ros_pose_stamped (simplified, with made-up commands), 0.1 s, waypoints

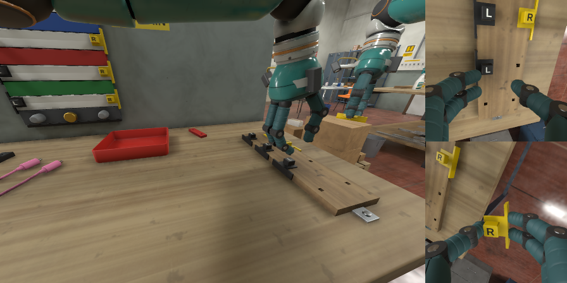R 591 -363 963, -18 20 -96, 66 -70 -27, 24, tips 0 -20 145, 12 21 146, -12 22 146. L 477 -168 936, 7 -27 -96, 25 -93 27, 37, tips 0 28 146, 12 -26 147, -12 -26 147. Base. Head 0 24. Camera 200 0 1056, 91 0 -41, 0 -100 0
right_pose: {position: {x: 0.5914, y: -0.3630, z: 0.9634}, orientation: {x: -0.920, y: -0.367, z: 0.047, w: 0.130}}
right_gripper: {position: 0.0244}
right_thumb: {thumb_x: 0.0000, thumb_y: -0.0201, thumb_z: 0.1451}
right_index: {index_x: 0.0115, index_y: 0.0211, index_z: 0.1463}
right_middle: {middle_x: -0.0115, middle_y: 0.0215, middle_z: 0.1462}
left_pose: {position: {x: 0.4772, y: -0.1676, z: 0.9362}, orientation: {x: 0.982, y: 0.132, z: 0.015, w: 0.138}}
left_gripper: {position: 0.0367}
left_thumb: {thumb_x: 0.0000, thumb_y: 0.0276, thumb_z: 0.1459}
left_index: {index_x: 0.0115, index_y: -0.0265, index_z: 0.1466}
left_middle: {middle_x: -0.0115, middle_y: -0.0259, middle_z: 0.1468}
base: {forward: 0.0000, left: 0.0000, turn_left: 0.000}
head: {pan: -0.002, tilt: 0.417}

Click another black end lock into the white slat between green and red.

right_pose: {position: {x: 0.5925, y: -0.3621, z: 0.9636}, orientation: {x: -0.920, y: -0.367, z: 0.047, w: 0.130}}
right_gripper: {position: 0.0094}
right_thumb: {thumb_x: 0.0000, thumb_y: -0.0057, thumb_z: 0.1398}
right_index: {index_x: 0.0115, index_y: 0.0093, index_z: 0.1424}
right_middle: {middle_x: -0.0115, middle_y: 0.0106, middle_z: 0.1431}
left_pose: {position: {x: 0.4771, y: -0.1686, z: 0.9361}, orientation: {x: 0.982, y: 0.130, z: 0.012, w: 0.137}}
left_gripper: {position: 0.0369}
left_thumb: {thumb_x: 0.0000, thumb_y: 0.0282, thumb_z: 0.1458}
left_index: {index_x: 0.0115, index_y: -0.0257, index_z: 0.1465}
left_middle: {middle_x: -0.0115, middle_y: -0.0256, middle_z: 0.1467}
base: {forward: 0.0001, left: -0.0002, turn_left: -0.001}
head: {pan: -0.005, tilt: 0.417}
